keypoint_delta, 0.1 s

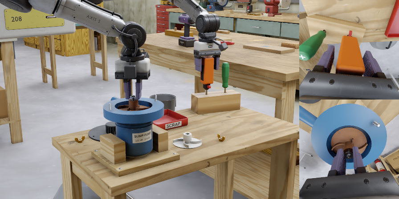R -53 323 1206, 0 100 0, 99 0 -14, 19. L 224 341 1674, 0 100 0, -95 0 -32, 64. Base. Camera 526, 0 27 96, 100 2 0

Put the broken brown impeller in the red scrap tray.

R500496500519500497481500503 L500493500
